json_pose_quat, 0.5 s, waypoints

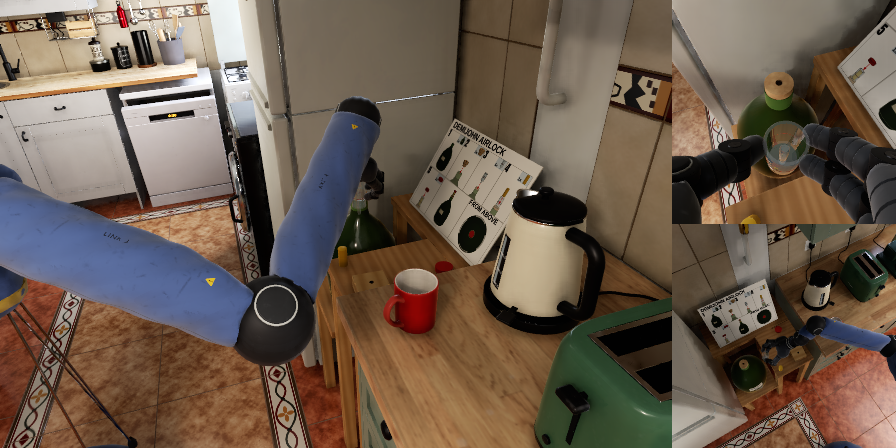R 903 -304 190, 50 43 -75, 64 -77 -1, 30, tips 0 -27 176, 15 26 178, -15 25 178. Base. Camera 143 -1080 716, 57 65 -50, 73 -68 -6
{"arm": {"position": [0.903, -0.304, 0.190], "rotation": [0.123, -0.880, -0.318, -0.331], "gripper": 0.030, "thumb": [0.000, -0.027, 0.176], "index": [0.015, 0.026, 0.178], "middle": [-0.015, 0.025, 0.178]}, "base": [0.000, 0.000, 0.000]}

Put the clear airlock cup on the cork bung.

{"arm": {"position": [0.949, -0.244, 0.213], "rotation": [0.118, -0.880, -0.320, -0.332], "gripper": 0.016, "thumb": [0.000, -0.017, 0.173], "index": [0.015, 0.019, 0.176], "middle": [-0.015, 0.018, 0.176]}, "base": [0.000, 0.001, 0.000]}
